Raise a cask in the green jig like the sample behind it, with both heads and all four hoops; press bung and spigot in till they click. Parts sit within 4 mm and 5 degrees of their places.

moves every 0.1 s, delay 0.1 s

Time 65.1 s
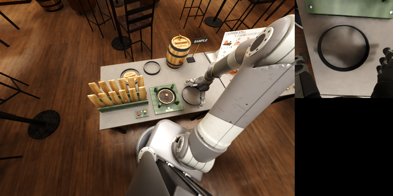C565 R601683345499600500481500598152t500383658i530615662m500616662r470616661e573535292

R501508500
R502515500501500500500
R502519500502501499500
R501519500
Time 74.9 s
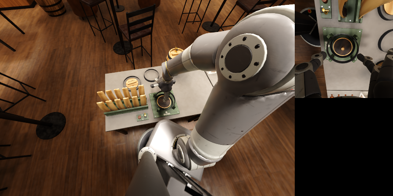C565 R530669337500600502482498598092t500435676i530625657m500550678r470625657e543524275

R489493498t500510500m500488500
R489494498t500510500m500488500
R489494498t500510500m500488500
R488495498t500511500m500488500
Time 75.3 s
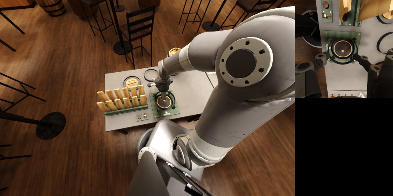C565 R525666336500600501482499598067t500446676i530625657m500536678r470625657e542523273

R488497497t500512500m500495500
R488499497499500500500t500512500m500495500
R488499497t500512500m500496500
R488498498t500512500
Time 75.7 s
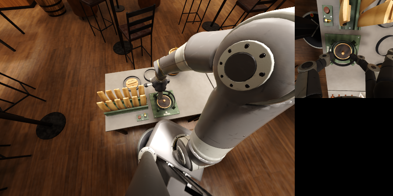C565 R519665335500600500482500598046t500458676i530625657m500528678r470625657e541523272

R489496498t500512500m500498500
R490494498t500503499m500495498
R491492498t500501500m500500499
R493490498t500503499m500497499
